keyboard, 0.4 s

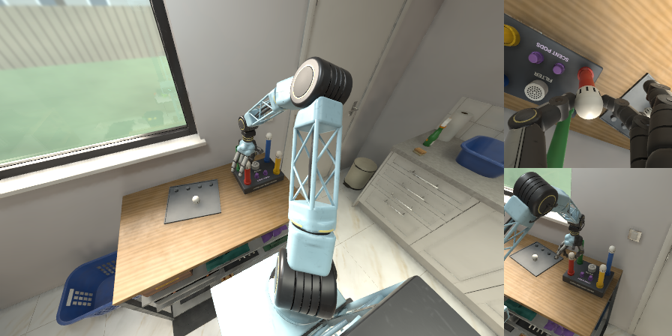R -29 702 766, -4 100 -4, -63 -6 -78, 36, tips 0 -30 175, 30 96 176, 0 29 177, -30 94 177. Base. Camera 939, 0 69 72, 100 0 0

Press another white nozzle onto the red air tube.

> d1 f6 x15
